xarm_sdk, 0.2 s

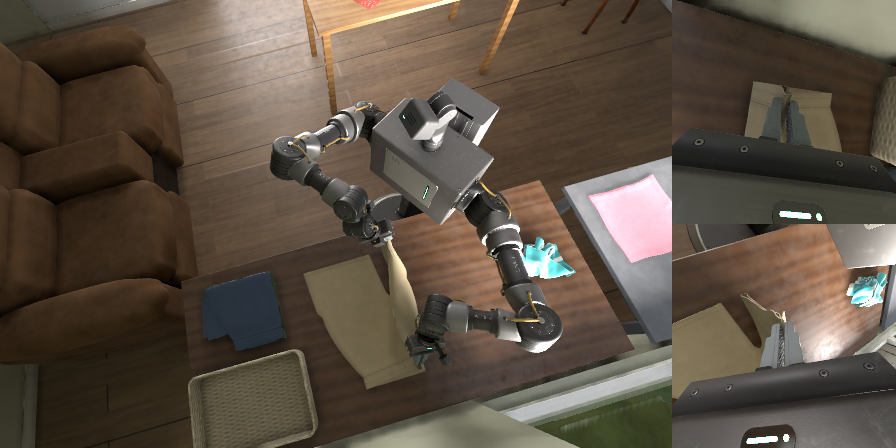R 323 77 253, -40 27 -87, -72 49 49, 4. L 544 417 153, 45 29 -84, 78 -58 22, 8. Base. Camera 658 258 1367, -21 -29 -93, -70 72 -7
right.set_servo_cartesian([322.8, 77.2, 253.0, 150.9, -0.2, -124.3])
right.set_gripper_position(32)
left.set_servo_cartesian([543.8, 417.0, 152.5, 165.4, -29.5, 60.6])
left.set_gripper_position(65)
base.move(0.0, 0.0, 0.0)

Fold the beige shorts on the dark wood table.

right.set_servo_cartesian([314.1, 86.9, 252.9, 150.9, -0.3, -122.3])
right.set_gripper_position(0)
left.set_servo_cartesian([525.0, 433.1, 152.2, 165.4, -29.5, 62.6])
left.set_gripper_position(36)
base.move(5.3, -0.1, -1.1)
